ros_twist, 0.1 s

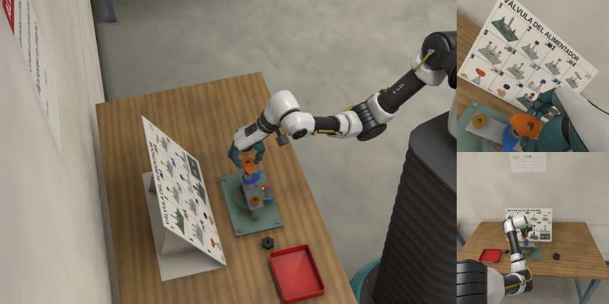R 512 -366 198, 0 0 -100, 92 -38 0, 32, tips 15 24 124, 24 71 125, 6 71 125, -10 41 57, -22 41 51. Base. Camera 1062 681 1562, -28 -61 -74, -88 48 -5

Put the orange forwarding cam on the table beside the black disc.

twist: {linear: {x: -0.013, y: -0.058, z: 0.010}, angular: {x: 0.01, y: 0.01, z: -0.09}}
gripper: {position: 0.017}
thumb: {thumb_x: 0.000, thumb_y: 0.000, thumb_z: 0.000}
index: {index_x: 0.000, index_y: 0.000, index_z: 0.000}
middle: {middle_x: 0.000, middle_y: 0.000, middle_z: 0.000}
ring: {ring_x: 0.004, ring_y: 0.017, ring_z: -0.009}
little: {little_x: 0.000, little_y: 0.000, little_z: 0.000}
cmd_vel: {linear: {x: 0.000, y: 0.000}, angular: {z: 0.00}}
